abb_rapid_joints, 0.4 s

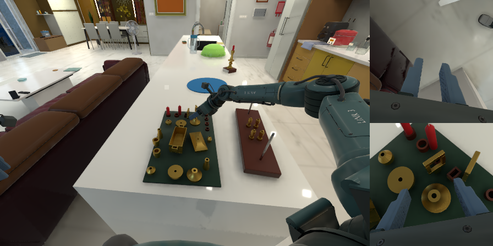R joints 93 50 -116 70 -58 30 -30, 656 -311 67, 56 37 -74, 54 -84 -1, 67. L joints 101 53 -105 78 -83 85 -51, 530 361 121, 0 1 -100, -97 -25 0, 27. Torso joints 446. Base. Head -22 38. Camera 109 -32 487, 73 -29 -62, -37 -93 0
T_ROB_R: MoveAbsJ [93.4,49.6,-115.8,69.6,-58.3,30.0,-29.5], vmax, fine, tool0;
T_ROB_R: g_MoveTo 66.5;
T_ROB_L: MoveAbsJ [100.8,52.9,-105.4,78.5,-82.7,85.1,-51.1], vmax, fine, tool0;
T_ROB_L: g_MoveTo 26.6;
Set_torso [446.2];
Set_base [0.0,0.0,0.0];
Set_head [-21.9,38.1];

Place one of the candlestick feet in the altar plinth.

T_ROB_R: MoveAbsJ [91.8,49.3,-116.0,69.4,-58.7,27.8,-29.4], vmax, fine, tool0;
Set_base [0.0,0.1,0.0];
